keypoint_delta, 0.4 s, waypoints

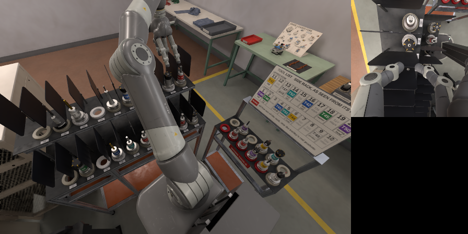R -73 393 740, 1 100 0, 49 0 -87, 26, tips 0 -26 176, 30 124 157, 0 23 179, -30 124 157. Base. Head -40 52. Camera 1842, 0 79 62, 100 0 0

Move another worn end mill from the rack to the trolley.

R608516562496499504500499496t500500500i500500500m500500500r500500500 B500500500
